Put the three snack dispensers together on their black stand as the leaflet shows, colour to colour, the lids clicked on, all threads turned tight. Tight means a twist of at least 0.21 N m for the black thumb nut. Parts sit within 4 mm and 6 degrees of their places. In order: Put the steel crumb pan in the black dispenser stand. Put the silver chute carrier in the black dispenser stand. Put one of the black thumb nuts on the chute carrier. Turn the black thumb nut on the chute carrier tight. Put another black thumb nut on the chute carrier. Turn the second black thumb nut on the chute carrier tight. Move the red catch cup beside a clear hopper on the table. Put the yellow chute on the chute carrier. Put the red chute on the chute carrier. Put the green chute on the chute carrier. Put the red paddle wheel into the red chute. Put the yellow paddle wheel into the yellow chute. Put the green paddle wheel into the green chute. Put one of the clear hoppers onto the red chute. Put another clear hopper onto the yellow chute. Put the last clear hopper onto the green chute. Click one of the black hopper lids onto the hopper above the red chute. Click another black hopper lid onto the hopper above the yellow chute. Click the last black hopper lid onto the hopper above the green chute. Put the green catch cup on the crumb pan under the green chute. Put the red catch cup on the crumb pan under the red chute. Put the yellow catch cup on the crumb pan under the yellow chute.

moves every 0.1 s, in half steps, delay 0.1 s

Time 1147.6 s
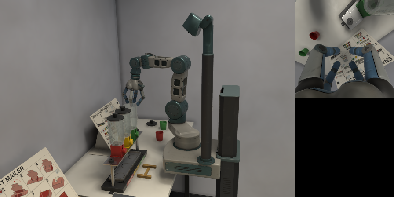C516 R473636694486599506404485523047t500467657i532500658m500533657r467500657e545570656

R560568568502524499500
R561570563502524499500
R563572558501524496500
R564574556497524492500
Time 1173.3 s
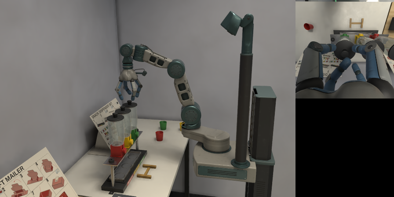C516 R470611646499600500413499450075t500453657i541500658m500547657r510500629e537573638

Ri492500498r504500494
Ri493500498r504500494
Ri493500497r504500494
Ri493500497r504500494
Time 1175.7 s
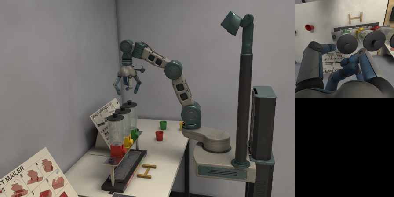C516 R466608652492600500405493468075t500453657i495500631m500547657r524500599e535575642

R464540590498566526500i495500494e532500538
R468544607497574530500i496500494
R476546624497584535500i496500494
R486546637496590539500i496500494
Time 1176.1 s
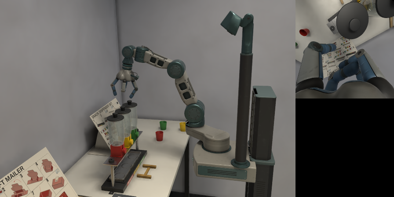C516 R459615669478597506403477511075t500453657i491500626m500547657r524500597e539575648

R501544649496594546500i496500494
R519542660495596550500i496500494e568502541
R538538666495596554500i496500494e572506539
R559532666496592558500e574504532
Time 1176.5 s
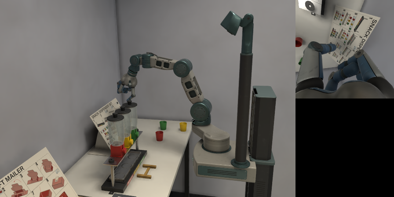C516 R457625701459588525443454568075t500453657i489500622m500547657r524500596e550576657

R577526658497588560500i496500494e576502525
R595520648500584563500e573502518
R610514634502576565500e572504514
R616508615504566564500e570504508
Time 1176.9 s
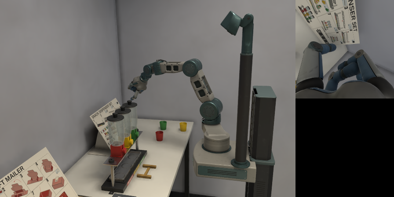C516 R475631740451566557527450582075t500453657i489500622m500547657r524500596e568577664

R621502597506558561500e564502502
R618498577507548559500e559504499
R612494558507540554500e555504494
R604490541508532550500e546502493
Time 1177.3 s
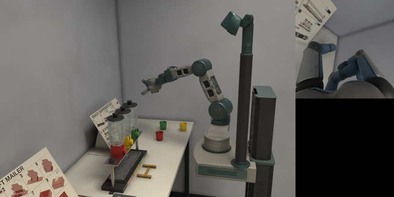C516 R497631758453545576571468562075t500453657i489500622m500547657r524500596e578577664

R589492527510524543500e539502491
R573492516509516535500e530504494
R558494510507512527500e523502494
R542494505504508520500e514502497
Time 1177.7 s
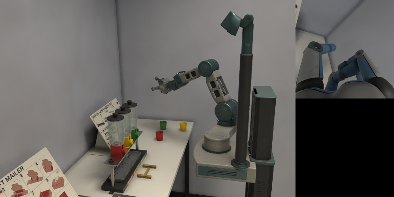C516 R517628765457525587588492546075t500453657i489500622m500547657r524500596e587578663

R522496503502504512500e511500496
R511498501
R503500501
hold
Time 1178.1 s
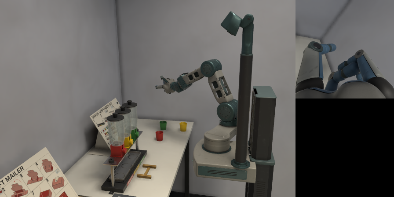C516 R523627766458519589591500542075t500453657i489500622m500547657r524500596e590578662

hold
R500520500
R500540500
R500558500
R500568500
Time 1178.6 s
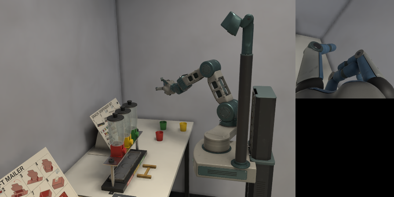C516 R523632766458520589591500542075t500453657i489500622m500547657r524500596e588579664

R499574498
R500576500
R498574501e466544526
R500574500
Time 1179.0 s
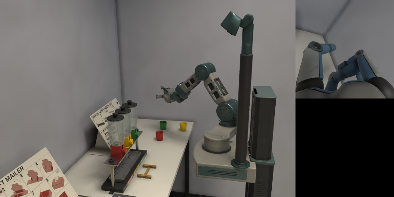C516 R523649766458520589591500543075t500453657i489500622m500547657r524500596e580587670

R501574497
R499576498
R500576500
R500574500
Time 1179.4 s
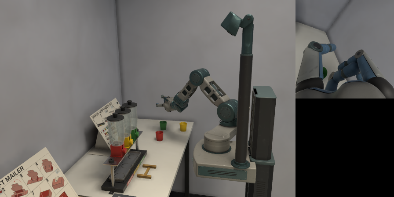C516 R523663766458520589590500543075t500453657i489500622m500547657r524500596e574594674

R500574500
R498574501
R500574500
R502570499
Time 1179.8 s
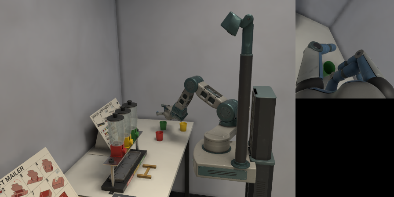C516 R523679766458520589591500542075t500453657i489500622m500547657r524500596e567607679

R502556499
R500540500
R499520498
hold
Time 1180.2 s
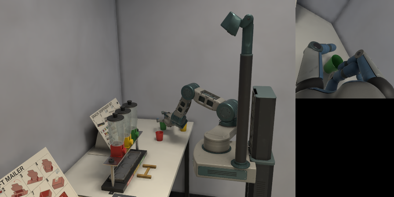C516 R523692766458520589591500542075t500453657i489500622m500547657r524500596e563619681

R502500499
hold
R500504500
R502514499501502502500
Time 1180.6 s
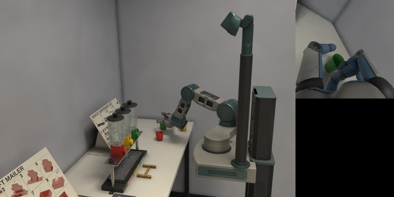C516 R523693766458519589591500542075t500453657i489500622m500547657r524500596e563619681

R503524497
R503532497
R501534497
R500532500
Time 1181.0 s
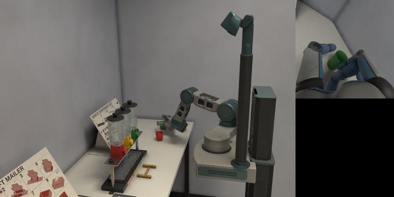C516 R524699766459519589591501542075t500453657i489500622m500547657r524500596e561626681

R500526500
R500514500
hold
hold
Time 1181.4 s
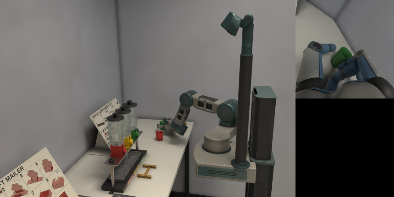C516 R524702766459519589591501542075t500453657i489500622m500547657r524500596e561629682

R499502498
hold
R500500500t500507501m500496501
Rt500506501m500497501
Rt500506501m500497501
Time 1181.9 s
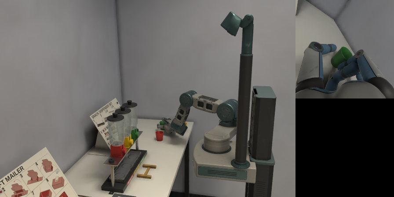C516 R524703766459519589591501542068t500458658i489500622m500545658r524500596e561629682

Rt500508500m500497501
Rt500508499m500497501
Rm500496501
Rm500496500
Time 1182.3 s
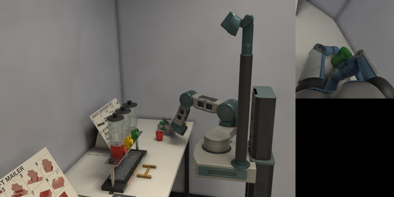C516 R524703766459519589591501542057t500466657i489500622m500542659r524500596e561629682

Rm500495500
Rt500501500m500495499
Rm500495499
Rm500495499
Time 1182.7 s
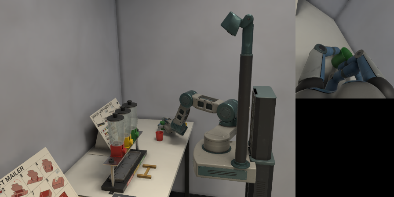C516 R524703766459519589591501542051t500467657i489500622m500537659r524500596e561629682

Rm500495500
hold
R500498500t500501500
R500492500t500502500m500495500
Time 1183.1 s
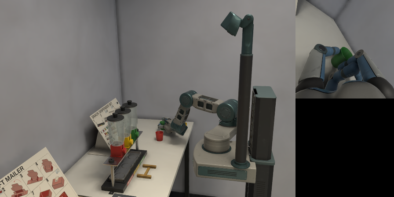C516 R524703766459519589591501542049t500466658i489500622m500534659r524500596e561629682

R499484498t500503500
R497472497t500504500
R489462491500498500500t500505499
R474454479500494500500
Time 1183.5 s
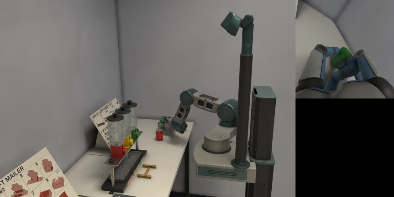C516 R523698765459519589591500542048t500467658i489500622m500534660r524500596e561626681

R459450465500490500500
R444450453500488500500
R436454445500486500500
R430458441502484499500
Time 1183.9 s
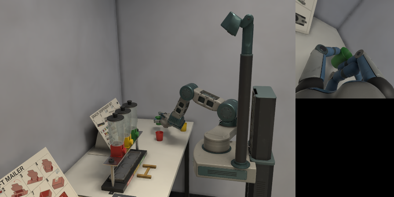C516 R513688757452519586587501549047t500468658i489500622m500534660r524500596e560616676

R430464441502484499500
R427468440500484500500
R427474438500482500500
R427480440500482500500
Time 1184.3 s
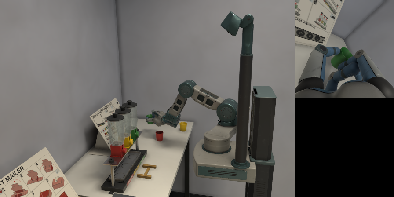C516 R498680744442519579581500559047t500468658i489500622m500534660r524500596e557609668

R427486440500484500500
R438496447500486500500
R449506456500488500500
R468516473500492500500
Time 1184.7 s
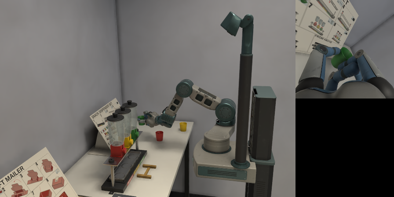C516 R482679730433519572573500568047t500468658i489500622m500534660r524500596e551607662

R480522485500496500500
R492516494
R499506496500498500500
hold
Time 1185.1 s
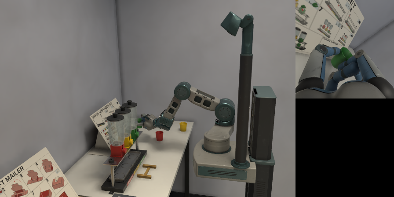C516 R480682728431519570571500570047t500468658i489500622m500534660r524500596e549610661

hold
R501500502
B495500500
B485500500
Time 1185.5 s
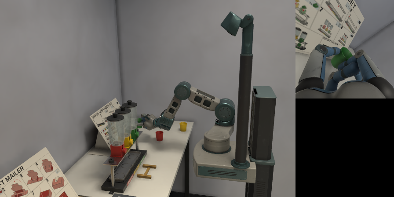C516 R480682728431519570571500570047t500468658i489500622m500534660r524500596e550610661

B474500500
B465500500
B457500500
B449500500
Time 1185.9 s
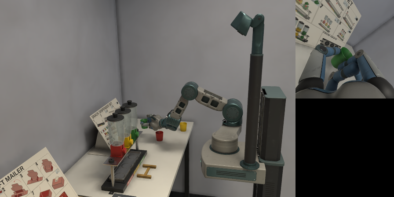C516 R492682725431519570571500570047t500468658i489500622m500534660r524500596e559610658

B442500500
B438500500
B436500500
B435500500
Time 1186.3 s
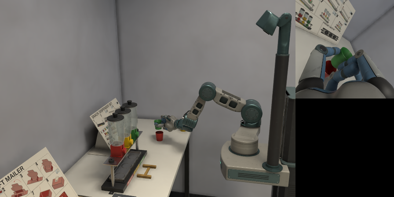C516 R521682717431519570571500570047t500468658i489500622m500534660r524500596e590610650

B435500500
B437500500
B442500500
B448500500
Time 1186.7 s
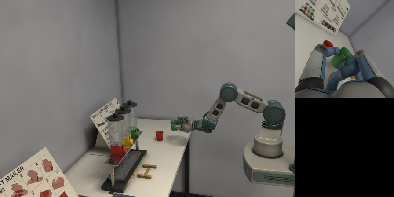C516 R545682711431519570571500570047t500468658i489500622m500534660r524500596e611610645

B455500500
B464500499
B473500499
B483500500
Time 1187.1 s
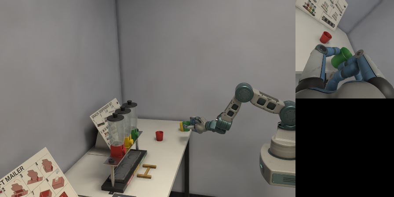C516 R564682706431519570571500570047t500468658i489500622m500534660r524500596e631610639

hold
hold
hold
hold
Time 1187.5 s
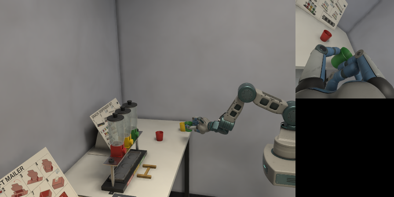C516 R566682705431519570571500570047t500468658i489500622m500534660r524500596e635610638

hold
hold
R500486500
R497470497
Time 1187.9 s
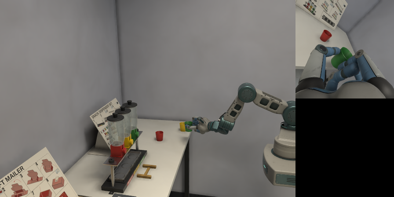C516 R566681705431519570571500570047t500468658i489500622m500534660r524500596e636609638

R486468484500496500500
R471474470500492500500
R456484451500488500500
R448492437500484500500
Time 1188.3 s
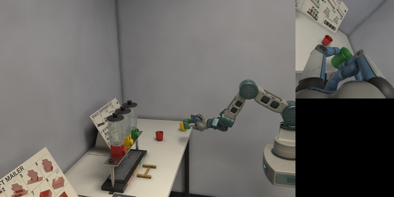C516 R560675699428519566568500574047t500468658i489500622m500534660r524500596e636604635

R439500425500482500500
R436506422500482500500
R436510420500482500500
R436512420500482500500
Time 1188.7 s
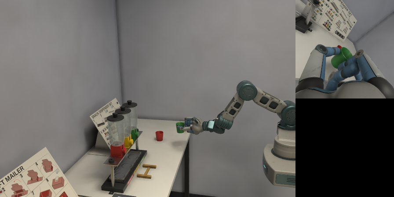C516 R548676684420519557559500581047t500468658i489500622m500534660r524500596e632605631

R437514420500484500500
R437514420500484500500
R436516420500482500500
R436518422500482500500
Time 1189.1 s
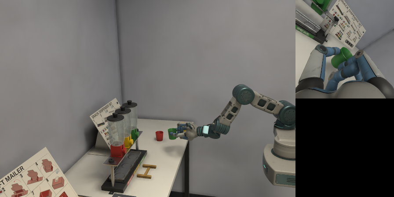C516 R535679667414519547548500588047t500468658i489500622m500534660r524500596e626608624

R434520423500480500500
R433522425500478500500
R431526432500478500500
R429528437498476501500
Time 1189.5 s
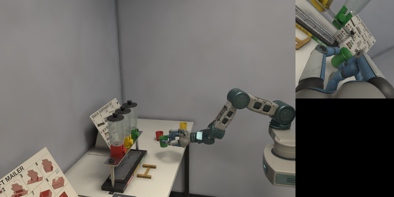C516 R520684650408519534535500594047t500468658i489500622m500534660r524500596e618613620

R430534454497474499500
R436532473499474498500
R441520492500482500500
R442506504
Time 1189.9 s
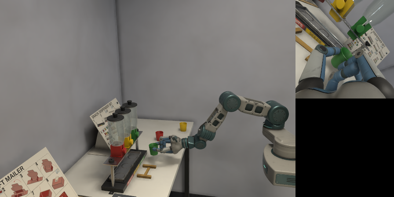C516 R505690641404519518518500598047t500468658i489500622m500534660r524500596e608617623

R450500508
R465500509
R482498508
hold
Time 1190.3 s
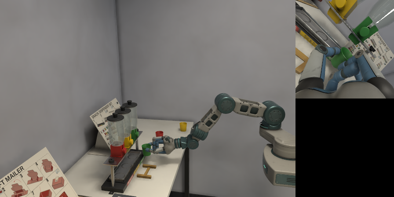C516 R495691642403519516516500599047t500468658i489500622m500534660r524500596e601621627

hold
hold
R489500499
R476500497
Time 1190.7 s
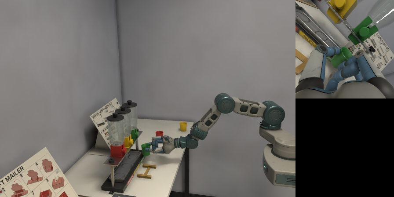C516 R494690642403519516516500599047t500468658i489500622m500534660r524500596e601621627

R464502499
R460502505
R456500506
R456500506
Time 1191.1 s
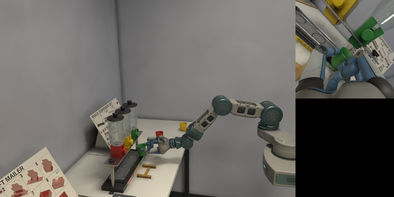C516 R486691643403519516516500599047t500468658i489500622m500534660r524500596e596625627

R458498506e482526504
R463500508
R469500508
R476500504
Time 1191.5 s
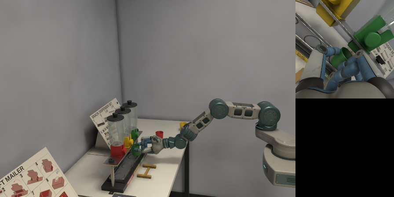C516 R478691644403519516516500599047t500468658i489500622m500534660r524500596e594629628

R485500501
R492502503
R496506501
R498512501
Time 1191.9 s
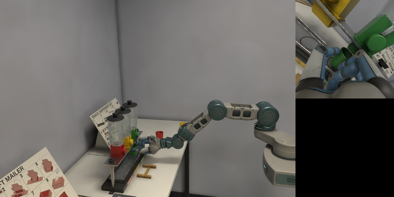C516 R475692644403519516516500599047t500468658i489500622m500534660r524500596e591631628

R500514500
R502514499
R500510500
R500508500
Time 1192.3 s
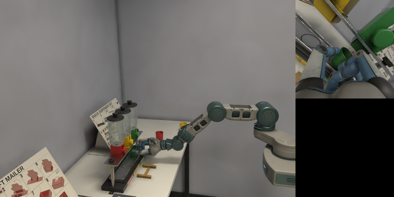C516 R475694644403519516516500599047t500468658i489500622m500534660r524500596e591633628

R500506500
R500504500
R500502500
hold
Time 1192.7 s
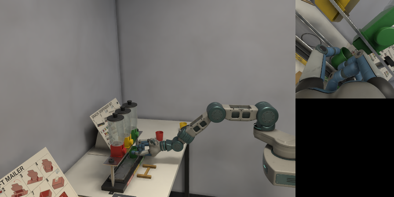C516 R475695644403519516516500599047t500468658i489500622m500534660r524500596e590634628

hold
hold
R500498500
R498498501
hold
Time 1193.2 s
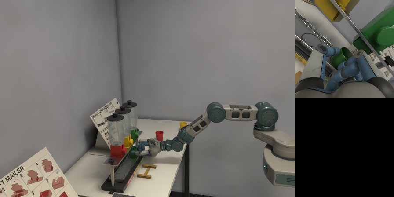C516 R475695644403519516516500599047t500468658i489500622m500534660r524500596e590634628

hold
R500502500
hold
hold
